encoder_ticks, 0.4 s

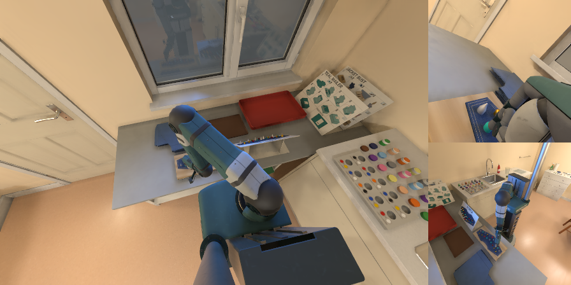R joints -38 70 129 -71 7, 384 275 50, 18 23 -96, 82 51 27, 0, tips 21 44 80, 18 46 124, 6 43 74. Torso joints 778. Base. Camera 6 161 934, 50 -9 -86, -19 -98 0
1620,2839,3510,1238,2128,0,21,44,80,18,46,124,6,43,74,778,0,0,2048

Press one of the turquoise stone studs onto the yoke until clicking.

1620,2831,3513,1246,2127,0,22,45,80,18,47,124,6,43,75,777,0,0,2048
